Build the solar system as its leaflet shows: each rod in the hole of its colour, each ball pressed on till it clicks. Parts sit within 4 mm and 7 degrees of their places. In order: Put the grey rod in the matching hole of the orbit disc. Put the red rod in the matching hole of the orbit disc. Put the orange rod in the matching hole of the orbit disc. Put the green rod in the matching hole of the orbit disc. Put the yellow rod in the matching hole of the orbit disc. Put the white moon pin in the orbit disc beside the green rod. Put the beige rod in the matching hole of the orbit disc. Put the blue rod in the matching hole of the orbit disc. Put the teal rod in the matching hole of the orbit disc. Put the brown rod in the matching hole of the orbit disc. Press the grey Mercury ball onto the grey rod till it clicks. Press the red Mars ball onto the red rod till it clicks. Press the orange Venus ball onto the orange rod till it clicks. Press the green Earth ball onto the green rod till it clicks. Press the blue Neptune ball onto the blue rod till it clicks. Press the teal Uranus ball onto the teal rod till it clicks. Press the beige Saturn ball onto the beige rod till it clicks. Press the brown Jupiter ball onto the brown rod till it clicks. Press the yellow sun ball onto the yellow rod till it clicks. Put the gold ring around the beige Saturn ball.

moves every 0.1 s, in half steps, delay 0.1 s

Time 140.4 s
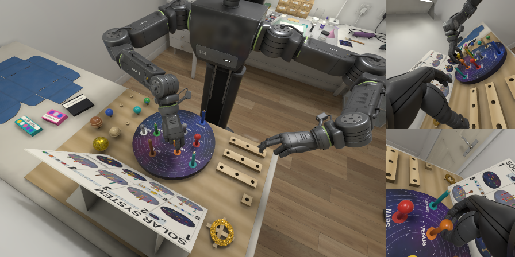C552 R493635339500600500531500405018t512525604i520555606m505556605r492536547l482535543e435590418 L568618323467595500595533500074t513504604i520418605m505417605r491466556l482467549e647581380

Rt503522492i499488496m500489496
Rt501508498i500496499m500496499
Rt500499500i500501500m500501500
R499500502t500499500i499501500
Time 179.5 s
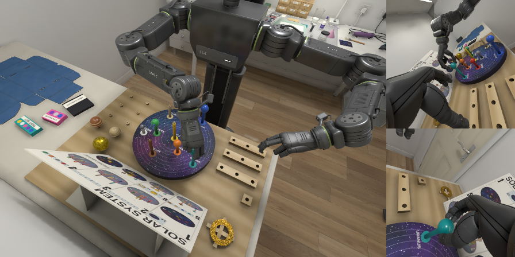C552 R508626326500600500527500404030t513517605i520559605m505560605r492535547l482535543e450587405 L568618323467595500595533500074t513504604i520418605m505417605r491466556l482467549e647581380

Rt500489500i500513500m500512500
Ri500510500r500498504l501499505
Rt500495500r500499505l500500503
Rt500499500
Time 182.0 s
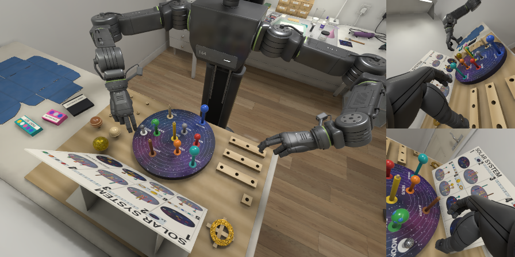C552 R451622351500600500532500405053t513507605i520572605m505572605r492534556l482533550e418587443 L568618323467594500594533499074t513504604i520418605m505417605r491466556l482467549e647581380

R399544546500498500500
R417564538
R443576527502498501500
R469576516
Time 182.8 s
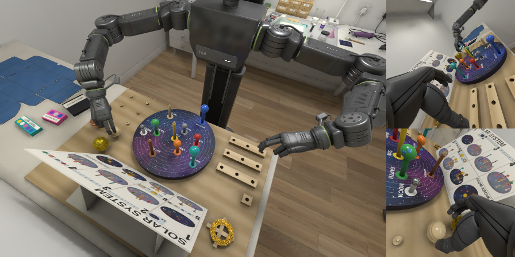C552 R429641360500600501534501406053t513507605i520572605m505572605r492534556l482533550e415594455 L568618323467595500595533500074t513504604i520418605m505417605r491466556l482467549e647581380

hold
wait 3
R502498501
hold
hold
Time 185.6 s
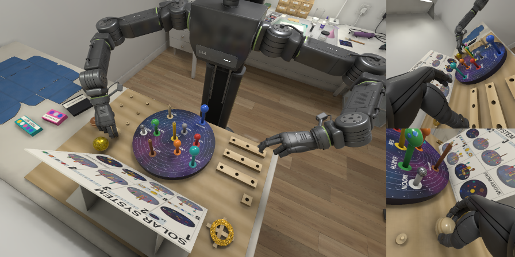C552 R430648360500600501534501406033t514517604i518562606m503562605r492534556l482533550e416597455 L568618323467595500595533499074t513504604i520418605m505417605r491466556l482467549e647581380

Rt500510499i500495500m501495499
Rt500512499i500494499
R499496502
R499484502
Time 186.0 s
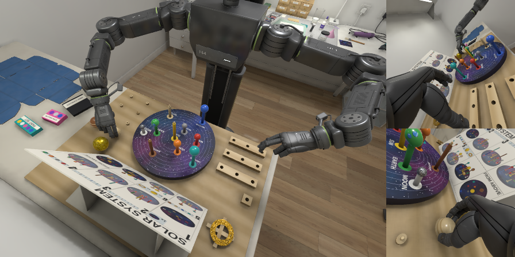C552 R430648360500600501534501406032t514517605i518561606m504561606r492534556l482533550e416597455 L568618323467595500595533499074t513504604i520418605m505417605r491466556l482467549e647581380

R501466503
R506438505498498499500
R517420511498496499500
R546420524500490500500
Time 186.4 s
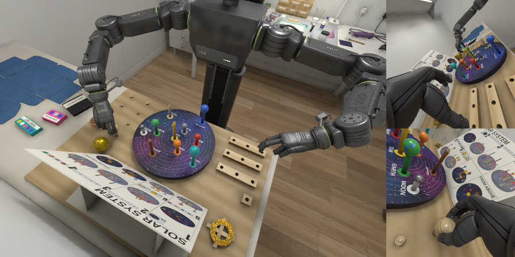C552 R430642361500600500535500406032t514517605i518561606m504562606r492534556l482533550e416595456 L568618323467595500595533499074t513504604i520418605m505417605r491466556l482467549e647581380

R578436536500482500500
R600452546500478500500e494480515
R609464550500474500500e496486512
R613470552500474500500e497484505
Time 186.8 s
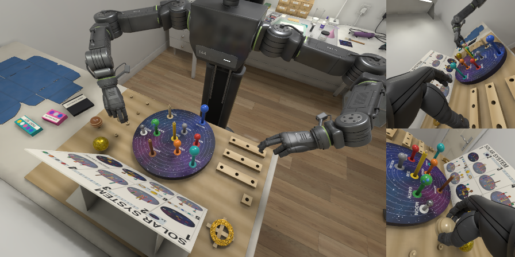C552 R443631366499600500544500410032t514518605i518561606m504562606r492534556l482533550e414591459 L568618323467595500595533499074t513504604i520418605m505417605r491466556l482467549e647581380

R614474553501474498500e499494502
R614474553501474498500e500496496
R614472553501472498500e501492485
R614472553501472498500
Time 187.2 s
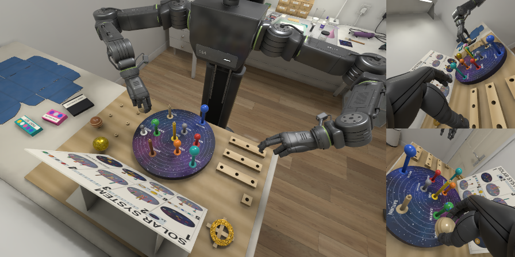C552 R463626375499600499557500418032t514518605i518561606m504562606r492534556l482533550e414589459 L568618323467595500595533499074t513504604i520418605m505417605r491466556l482467549e647581380

R610476553501474498500
R589490542501480498500
R561506530501486498500
R532512517
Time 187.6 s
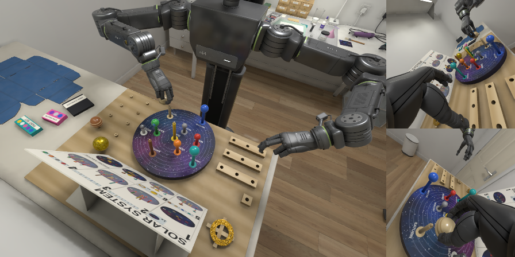C552 R480623383499600499568500427032t514518605i518561606m504562606r492534556l482533550e415588455 L568618323467595500595533500074t513504604i520418605m505417605r491466556l482467549e647581380

R513508509
hold
hold
R501498503
R501500503
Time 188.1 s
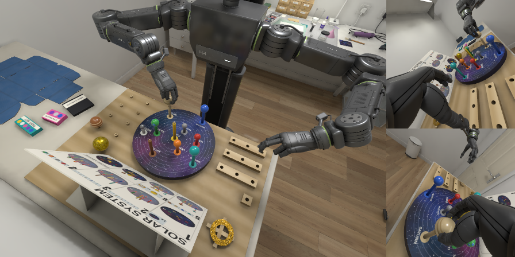C552 R483624384500600500570500428032t514517605i518561606m504562606r492534556l482533550e415589454 L568618323467595500595533499074t513504604i520418605m505417605r491466556l482467549e647581380

R500506504
R502512505
R502514505
R500512504
R500512504
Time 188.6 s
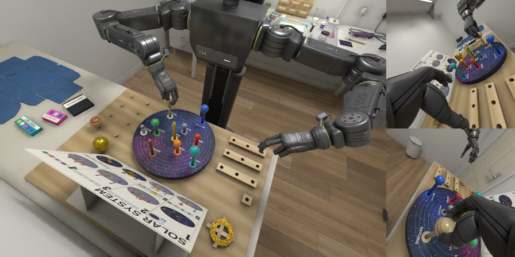C552 R483626385500600500570500428032t514517605i518561606m504562606r492534556l482533550e415589454 L568618323467595500595533500074t513504604i520418605m505417605r491466556l482467549e647581380

R499512502
R501508503
hold
hold
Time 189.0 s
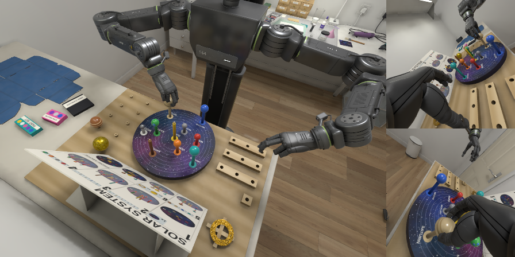C552 R483628385500600500570500428032t514517605i518561606m504562606r492534556l482533550e415590454 L568618323467595500595533500074t513504604i520418605m505417605r491466556l482467549e647581380

hold
Rt500514497i502494499m501494499r500500499
R499500502t501525492i501488497m501489496r500500497l500500498
Rt501526492m501488496
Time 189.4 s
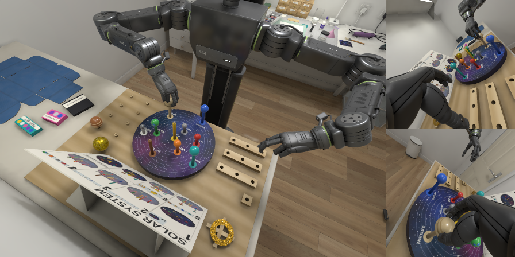C552 R483628385500600500570500428031t514518605i519561606m504562606r492534555l482533550e415590454 L568618323467595500595533500074t513504604i520418605m505417605r491466556l482467549e647581380

Rt501524493l501500498
R499504502m500489496r500500498l501500498
R498510504t501523493r500500498
R498516504
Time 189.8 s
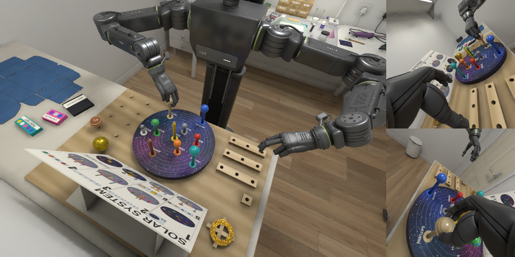C552 R483628385500600500570500428030t514519605i520561606m505562605r492533552l483533547e415590454 L568618323467595500595533500074t513504604i520418605m505417605r491466556l482467549e647581380

R498520504t502525492i498488497m500488496r500500498l500500498
R499522502t503529490i498486497m500486496r500500498
Rt504533488i498485496m500485495r500500498l500500498
Rt502532488r500501498l500501498
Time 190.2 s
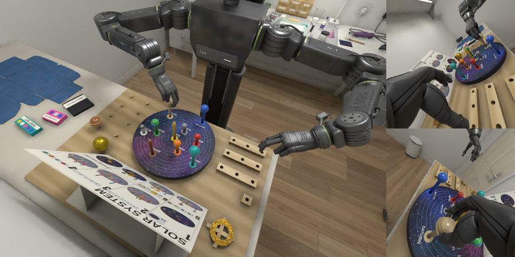C552 R484629385500600499570499428030t514519605i520561605m505561605r492533550l482533545e415591455 L568618323467594500594533499074t513504604i520418605m505417605r491466556l482467549e647581380

Rt502532488
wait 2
R496508503r499501499l500501499
R496500503
R496498503
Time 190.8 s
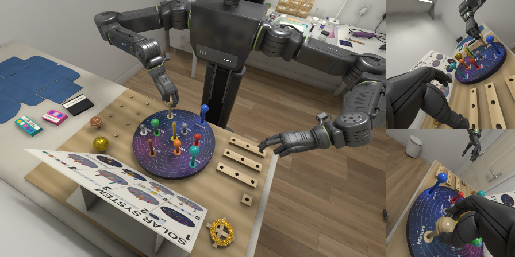C552 R484629385500600499570500428030t514519605i520561605m504562605r492534548l482534543e415591454 L568618323467594500594533499074t513504604i520418605m505417605r491466556l482467549e647581380

hold
R500500504
Rr500501499
hold
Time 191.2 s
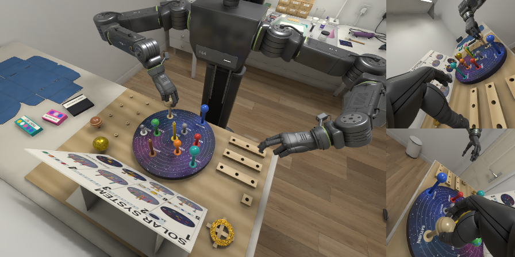C552 R483628385500600500570500428030t514519605i520561605m505562605r491535547l482535543e415591455 L568618323467595500595533500074t513504604i520418605m505417605r491466556l482467549e647581380

Rt501524492i499489497m500488496r500501500
Rt500508498i500496499m500496499r500500501
Rt500499500i500501500m500501500
Rt500499500i500501500r500499500
Rt500499500i500502500m500502500
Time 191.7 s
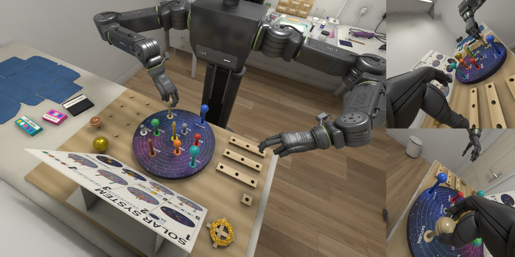C552 R483628385500600500570500428033t514517605i520562605m504563605r491535548l482535542e415591455 L568618323467595500595533500074t513504604i520418605m505417605r491466556l482467549e647581380

Rt500499500i500502500m500502500
Rt500494500i499506500m500506500r500500501l500500501
Rt500488499i500510500m500511500l500499503
Rt499489500i500510500m501510500r500499505l500498505
Ri500505500m501505500r500499504l500499503
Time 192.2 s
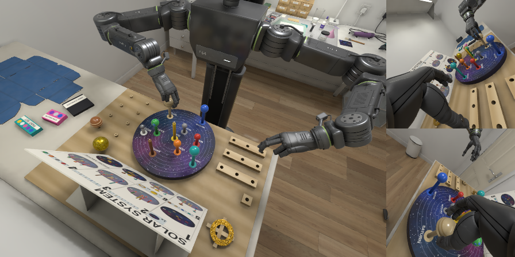C552 R483629385500600500570500428050t514509604i520571605m504572605r492535548l482534544e415591455 L568618323467595500595533500074t513504604i520418605m505417605r491466556l482467549e647581380

Rt499498500m501500500
Rm500499500r500500502l500500501
hold
Rr500500502
R499494502r500500502l501500501
R499476502l501500501
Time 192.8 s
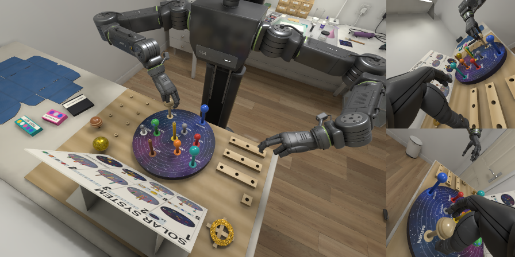C552 R483629385500600500570500428056t513505604i520574605m505574605r492534554l481533548e415591455 L568618323467595500595533500074t513504604i520418605m505417605r491466556l482467549e647581380

R499452502l500500501
R499422502r500500501l500500501
R493408501500502500500l500500501
R460424495500510500500
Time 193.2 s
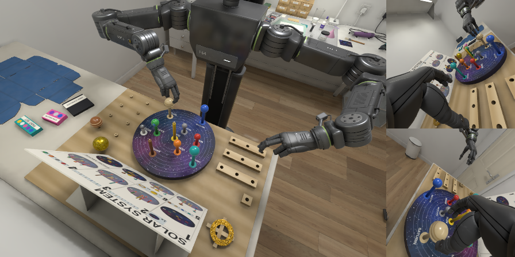C552 R483619385500600500570500428056t513505604i520574605m505574605r492534555l482533549e415588454 L568618323467595500595533500074t513504604i520418605m505417605r491466556l482467549e647581380

R422456489500522500500
R394494483500530500500l500500501e488492557
R383522482500532500500e491500561 Le499500497
R380538483500534500500
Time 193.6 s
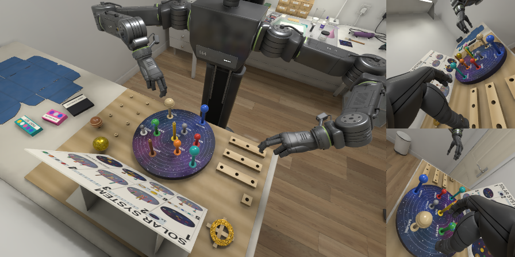C552 R470613382500600500560500420056t513505604i520574605m505574605r492534555l482533550e414584459 L568618323467595500595533500074t513504604i520418605m505417605r491466556l482467549e647581380

R380542483500534500500
R381544481500534500500
R380544480499534502500
R380544480499534502500
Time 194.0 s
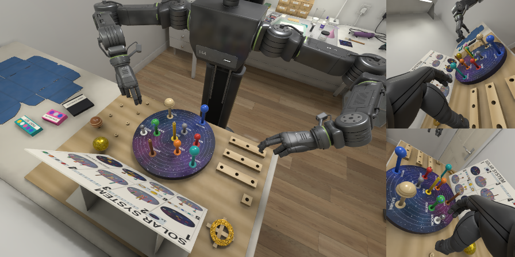C552 R449620379501600500543500409056t513505604i520574605m505574605r492534555l482533550e413585468 L568618323467595500595533499074t513504604i520418605m505417605r491466556l482467549e647581380

R381544481499534502500
R381544481499534502500
R381544481499534502500
R381544481499534502500
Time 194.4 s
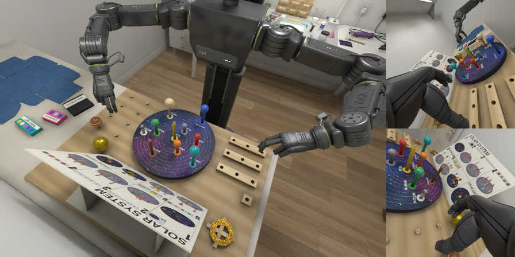C552 R428627375501600500523500403056t513505604i520574605m505574605r492534555l482533550e413587471 L568618323467595500595533500074t513504604i520418605m505417605r491466556l482467549e647581380

R388544482499532502500
R413548486499526502500e501508485
R444548491499518502500
R474534498
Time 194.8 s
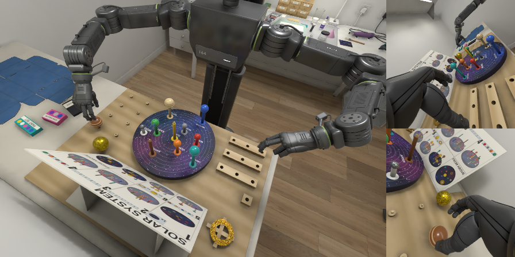C552 R410636372501600500506500400056t513505604i520574605m505574605r492534555l482533550e413590469 L568618323467595500595533500074t513504604i520418605m505417605r491466556l482467549e647581380

R491518500
hold
hold
hold
R501518503
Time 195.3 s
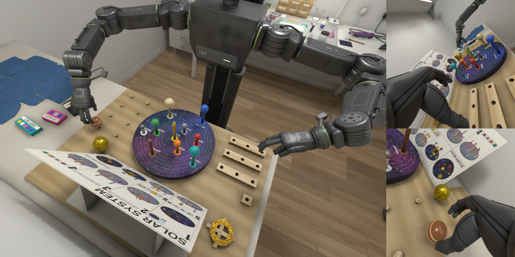C552 R408639371501600499503499400056t513505604i520574605m505574605r492534555l482533550e413590468 L568618323467595500595533499074t513504604i520418605m505417605r491466556l482467549e647581380

R501538503
R501546503
R502542501
R502526501
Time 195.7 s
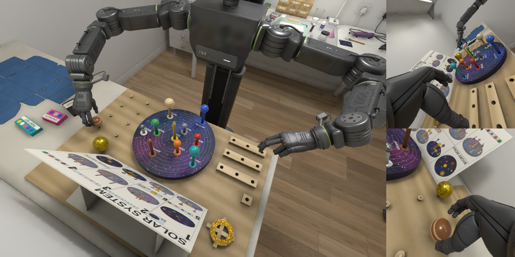C552 R408644371501600500503500400056t513505604i520574605m505574605r492534555l482533550e414592468 L568618323467595500595533500074t513504604i520418605m505417605r491466556l482467549e647581380

hold
hold
hold
Rt501507500i498494500m498494500
Rt501509500i498493500
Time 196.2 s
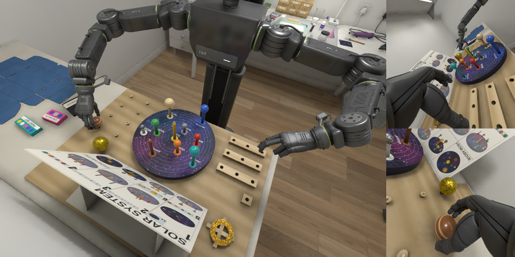C552 R408648371500600500503500400056t513505604i520574605m505574605r492534555l482533550e414593468 L568618323467595500595533499074t513504604i520418605m505417605r491466556l482467549e647581380

Rt501508500i499494500
Ri500495500m500495500
Rt501503500i500495500
Rt501504500i499494500
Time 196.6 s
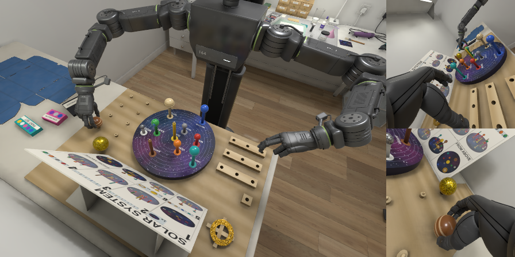C552 R408648371500600499503499400043t514512605i518567605m503568605r492534555l482533550e414593468 L568618323467595500595533500074t513504604i520418605m505417605r491466556l482467549e647581380

Ri499493499m500497500
Rm500496499
Rm500495499
Ri500494499
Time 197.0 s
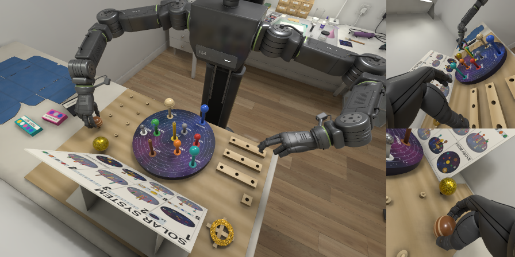C552 R408647371500600499503499400041t514511605i517565605m503564605r492534555l482533550e414593468 L568618323467595500595533499074t513504604i520418605m505417605r491466556l482467549e647581380

hold
hold
R501482503
R501462503
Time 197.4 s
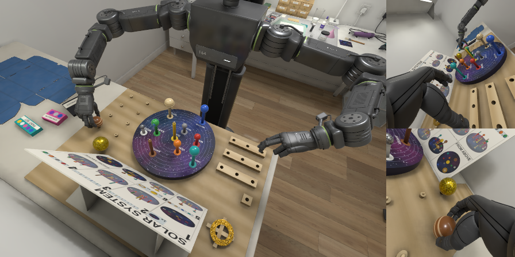C552 R408647371500600499503499400041t514510605i517564605m503563605r492534555l482533550e414593468 L568618323467595500595533499074t513504604i520418605m505417605r491466556l482467549e647581380

R504430502
R510410498
R536406483500498500500
R566418465502496501500
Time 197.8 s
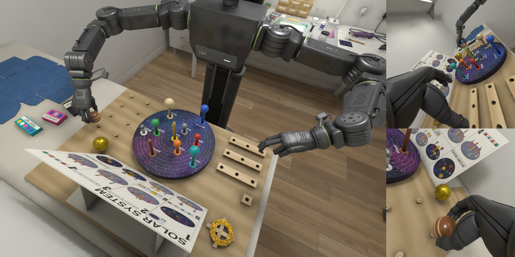C552 R409638371500600499503499400041t514510605i517564605m503563605r492534555l482533550e413590468 L568618323467595500595533499074t513504604i520418605m505417605r491466556l482467549e647581380

R592440449502494501500e504486441
R608456441500494500500e508488429
R613466439500494500500e511490427
R615470440500494500500e516494422
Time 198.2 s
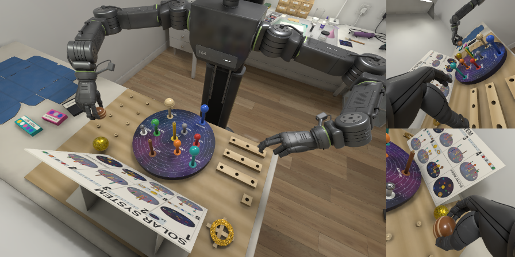C552 R422626363500600500506500400041t514510605i517563605m503563605r492534555l482533550e414588460 L568618323467595500595533500074t513504604i520418605m505417605r491466556l482467549e647581380

R615472440500494500500e520492418
R615470440500494500500
R615470440500492500500
R615470440
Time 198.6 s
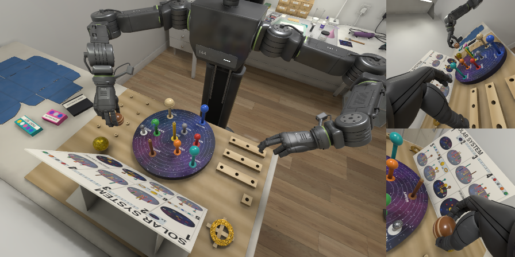C552 R442621352500600500509500400041t514510605i517563605m503563605r492534555l482533550e417586446 L568618323467595500595533500074t513504604i520418605m505417605r491466556l482467549e647581380

R613472439498494499500
R607474443498494499500
R587490455e542488434
R561504469497496501500e533494454
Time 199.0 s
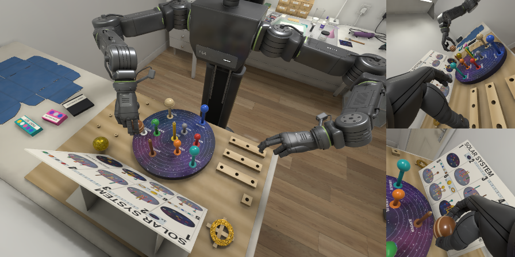C552 R462616341500600501513501401041t514510605i517563605m503563605r492534555l482533550e425584430 L568618323467595500595533500074t513504604i520418605m505417605r491466556l482467549e647581380

R532508485e517500475 Le497498496
hold
hold
hold
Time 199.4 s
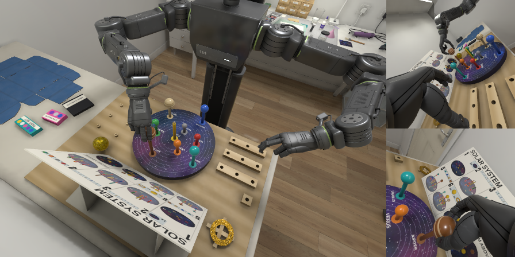C552 R470617336499600500515500401041t514510605i517563605m503563605r492534555l482533550e429584424 L568618323467595500595533499074t513504604i520418605m505417605r491466556l482467549e647581380

R501500503
hold
R499508502
R497514501
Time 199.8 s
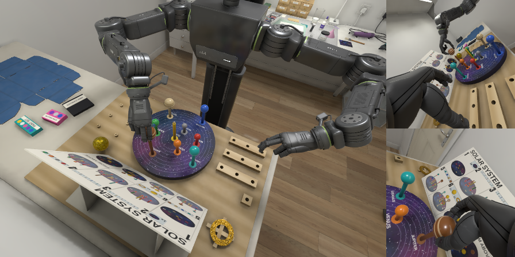C552 R470617336499600500515500401041t514510605i517563605m503563605r492534555l482533550e429584424 L568618323467595500595533499074t513504604i520418605m505417605r491466556l482467549e647581380

R497516501
R497514501
R499512502500500500500
R498512504
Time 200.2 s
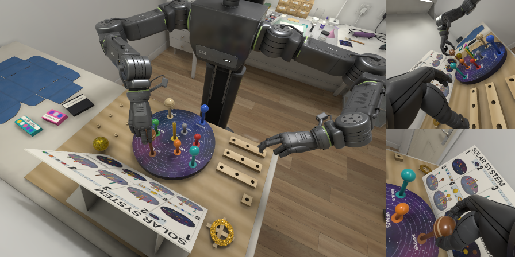C552 R470620336499600500515500401041t514510605i517563605m503563605r492534555l482533550e429585424 L568618323467595500595533500074t513504604i520418605m505417605r491466556l482467549e647581380

hold
hold
hold
hold
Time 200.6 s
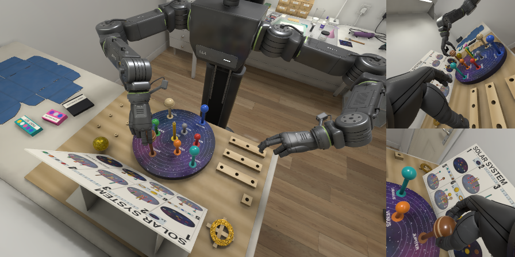C552 R470621336499600500515500401041t514510605i517563605m503563605r492534555l482533550e429586424 L568618323467595500595533500074t513504604i520418605m505417605r491466556l482467549e647581380

hold
hold
R498502504
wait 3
Rt499512499i502496500m502496499r500500499l501500499
Rt500523495i501491498m502491497r500500497l501500498
Rt501532491i500486497m501486495
Ri499485497l500500498
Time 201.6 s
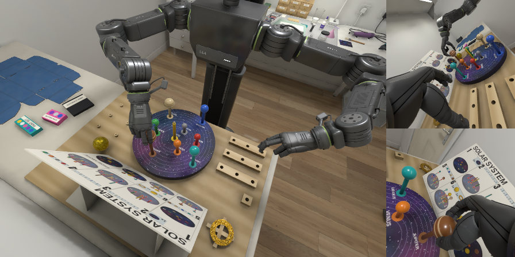C552 R470621336499600500515500401040t514511605i519564605m505563605r492534554l482533549e429586424 L568618323467595500595533500074t513504604i520418605m505417605r491466556l482467549e647581380

R499504502t502531492i499484497m499484495r500500498l500500498
R499510502r500500498
R498518504i499484496r500500498l501500498
R498524504t502528493i499485497m500486496r500500498
R498526504t502526494i499486497m500487496r500500498l500500498
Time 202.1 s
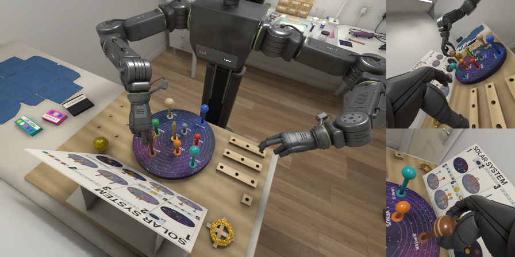C552 R470622336499600500515500401039t514512605i519563605m504562605r492534551l482533546e429586424 L568618323467594500594533499074t513504604i520418605m505417605r491466556l482467549e647581380

Rt501526494i499488498m501488497r500500498
Rt501525494r500501498l500500498
Rt501527494l500501499
Rt501529493i499487497m500487496l500501499
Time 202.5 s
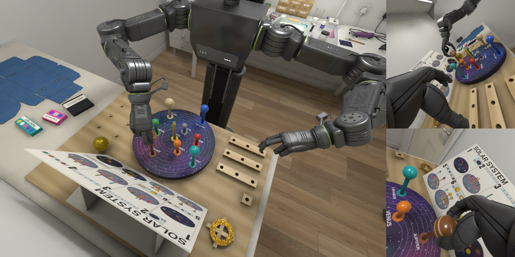C552 R470622336499600499515499401039t514511604i519563605m505562605r492534549l482533544e429587424 L568618324467594500594533499074t513504604i520418605m505417605r491466556l482467549e647581380

Rt502532492i499485497m499486496r500501499
R496516503l500501499
R496506503
R496502503r499501499
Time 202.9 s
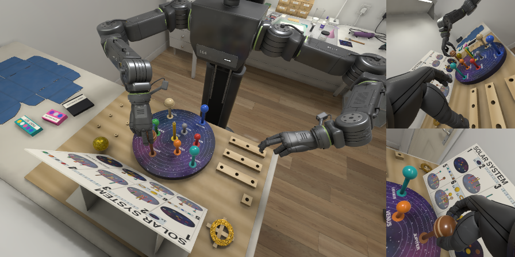C552 R470622336499600499515499401039t514511604i520563605m504562605r492535547l482535543e429587424 L568618323467594500594533499074t513504604i520418605m505417605r491466556l482467549e647581380

R497502501
hold
R500504504t501530493i499486497
Rt501528493i499487497m500487496
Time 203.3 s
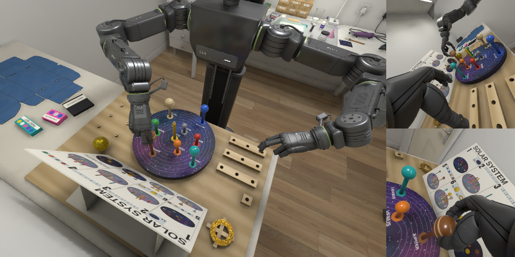C552 R470622336499600500515500401039t514512604i520563605m504562605r491536547l482535543e429586424 L568618323467595500595533500074t513504604i520418605m505417605r491466556l482467549e647581380

Rt501527493
Rt501514498i499494499m500493498
Rt501500500i499500500m500499500
Rt500499500i500501500m500501500
Rt500499500i500502500m500502500
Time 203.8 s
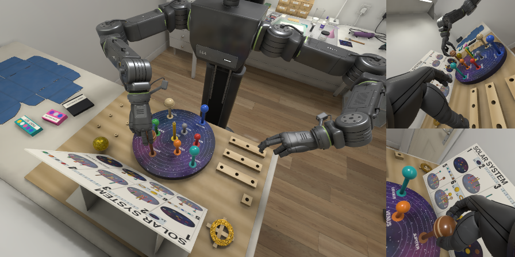C552 R470622336499600500515500401040t514510604i520563605m504562605r491536547l482535543e429586424 L568618323467595500595533500074t513504604i520418605m505417605r491466556l482467549e647581380

Rt500499500i500502500m500502500
Rt500499500i500503500m500503500
Rt500494500i500509500m500509500r500500502l500499503
Rt499491500i500512500m500513500r500499503
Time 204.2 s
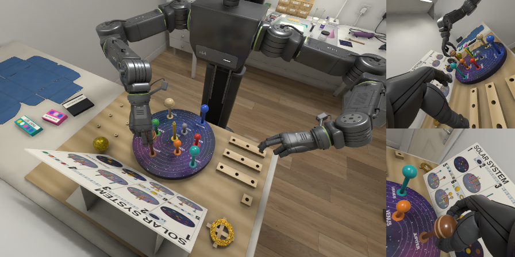C552 R470622336499600500515500401045t514508604i520566605m504565605r491536547l482535543e429587424 L568618323467595500595533500074t513504604i520418605m505417605r491466556l482467549e647581380

Rt499493500i500509500m501510500r500498506l501498505
Rt499497500
R499498502r500500503l500500502
Rt500501500r500500502l500500501
